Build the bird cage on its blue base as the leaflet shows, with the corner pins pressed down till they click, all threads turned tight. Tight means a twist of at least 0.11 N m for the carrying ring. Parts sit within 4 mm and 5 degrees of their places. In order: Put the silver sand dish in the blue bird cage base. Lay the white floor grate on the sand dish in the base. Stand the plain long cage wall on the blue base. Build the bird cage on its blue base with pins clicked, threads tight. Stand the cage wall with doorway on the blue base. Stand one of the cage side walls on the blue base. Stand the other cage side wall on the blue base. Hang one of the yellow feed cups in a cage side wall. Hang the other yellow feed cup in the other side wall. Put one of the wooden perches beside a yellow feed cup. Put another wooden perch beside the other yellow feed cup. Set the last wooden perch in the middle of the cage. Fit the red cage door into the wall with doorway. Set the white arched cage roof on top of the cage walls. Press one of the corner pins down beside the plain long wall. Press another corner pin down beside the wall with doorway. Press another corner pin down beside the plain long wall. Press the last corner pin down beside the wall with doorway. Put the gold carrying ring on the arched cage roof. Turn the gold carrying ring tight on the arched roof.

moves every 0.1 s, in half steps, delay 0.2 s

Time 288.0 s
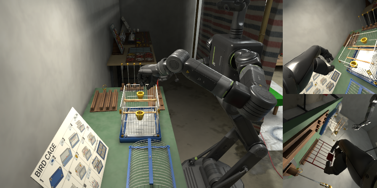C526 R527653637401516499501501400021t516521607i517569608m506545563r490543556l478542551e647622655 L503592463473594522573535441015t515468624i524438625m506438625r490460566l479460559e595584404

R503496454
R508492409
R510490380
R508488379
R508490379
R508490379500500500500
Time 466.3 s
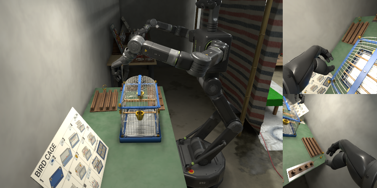C526 R490592682474594478429465439017t515531624i524563625m507563625r490541565l479539560e585578744 L471601513500600500591500457016t515469625i524437625m506437625r490459566l479461560e565574487

B494436501
B494435501
B493435501
B493435501
B494436501
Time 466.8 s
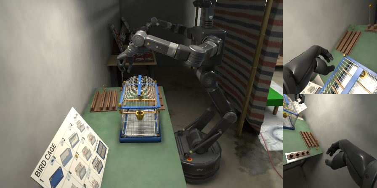C526 R493592717474594477429465439017t515531624i524563625m507563625r490541565l479539560e587578779 L475601548500600500591500458016t515469625i524437625m506437625r490459566l479461560e569574522

B494438501
B494441502
B495444501
B495448501
B495452501
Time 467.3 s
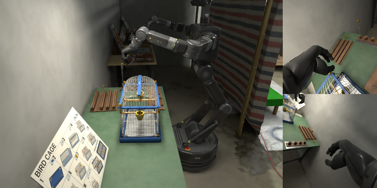C526 R496592750474594477429465439017t515531624i524563625m507563625r490541565l479539560e589578812 L478600580500600500591500458016t515469625i524437625m506437625r490459566l479461560e572574555

B495457501
B496464500
B497470500
B498477501
B499484501
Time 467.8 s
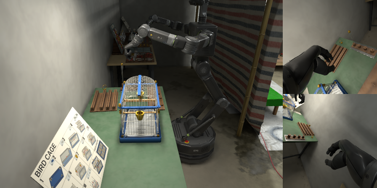C526 R498592772474594477429465439017t515531624i524563625m507563625r490541565l479539560e591578834 L481600602500600500591500458016t515469625i524437625m506437625r490459566l479461560e575574577

B499490500
hold
hold
hold
hold
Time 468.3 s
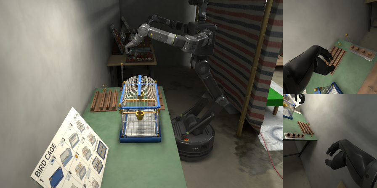C526 R498592776474594477429465438017t515531624i524563625m507563625r490541565l479539560e591578839 L481601606500600500591500459016t515469625i524437625m506437625r490459566l479461560e575574581

hold
hold
L483506538500490500500t500504500i500496500m500496500
L464516572500480500500t500507500i500494500m500493500
L452522597500476500500
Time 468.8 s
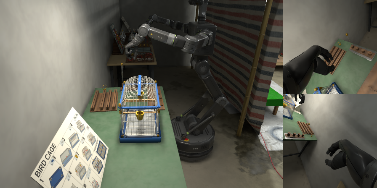C526 R498592776474594477429465438017t515531624i524563625m507563625r490541565l479539560e591578839 L480601608500600500592500461018t515469625i524436625m506437625r490459566l479461560e574574582

L450522596499474502500i500497500
L450520596499474502500
L452520595499474502500e441492559
L452520595500474500500e440490567
L453520593499474502500
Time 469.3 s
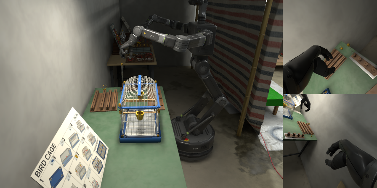C526 R498592776474594477429465438017t515531624i524563625m507563625r490541565l479539560e591578839 L467607632500600500598500481030t515476625i524431625m506431625r490459566l479461560e560574594

L452520595499474502500
L455520590499476502500
L471512558
L489504522500494500500
hold
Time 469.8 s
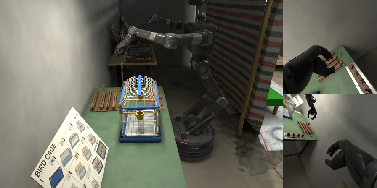C526 R498592776474594477429465438017t515531624i524563625m507563625r490541565l479539560e591579839 L456612654500600499600500500030t515476625i524431625m506431625r490459566l479461560e548573612

hold
hold
hold
hold
Re502490501 L502528505502500501500e500508500
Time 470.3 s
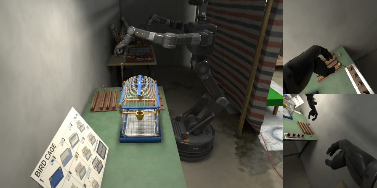C526 R498592776474594477429465438017t515531624i524563625m507563625r490541565l479539560e591579839 L456612654500600500600500501030t515476625i524431625m506431625r490459566l479461560e547573613

L502556511
L503564510
L502554507
L503538503
L504530501
